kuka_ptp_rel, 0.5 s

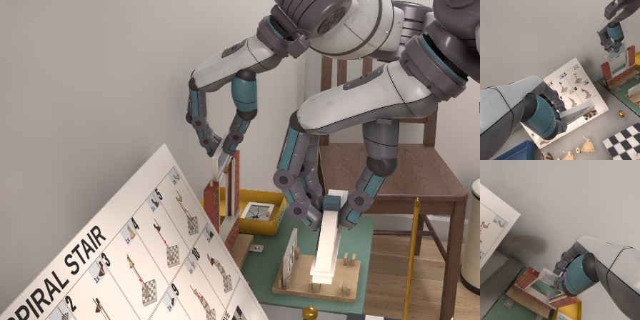R joints 121 36 -71 113 52 -98 67, 768 -63 963, 5 -8 -100, 100 -2 5, 1, tips 21 47 153, 33 68 155, 9 68 154. L joints 124 73 -62 139 72 -88 61, 584 256 1019, 7 -1 -100, -100 4 -7, 11, tips 22 -42 153, 34 -73 154, 8 -74 155. Torso joints 275. Camera 555 933 1336, 17 -91 -37, -98 -19 1

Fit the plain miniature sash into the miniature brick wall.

R: PTP_REL {A1 -2.93, A2 2.35, A3 1.44, A4 1.34, A5 -0.57, A6 4.03, A7 1.43}
R: GRIP(0.0)
L: PTP_REL {A1 -0.02, A2 0.07, A3 0.01, A4 0.00, A5 0.01, A6 0.07, A7 -0.04}
L: GRIP(0.0)
